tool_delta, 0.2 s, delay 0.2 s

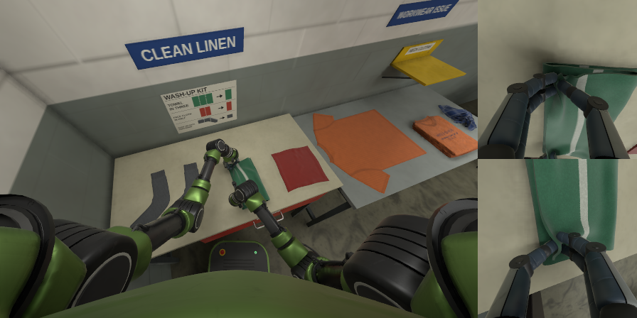R 27 850 279, 26 93 27, 90 -34 29, 0, tips 0 -5 146, 12 7 147, -12 9 148. L -45 856 491, 0 100 -1, 94 0 33, 0, tips 0 8 145, 12 -8 147, -12 -7 146. Base. Camera 1746, 0 85 53, 100 0 0

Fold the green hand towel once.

R500500501500500500519t500483500i500514500m500513499 L500500501500500500520t500514500i500487500m500485500 B500500500
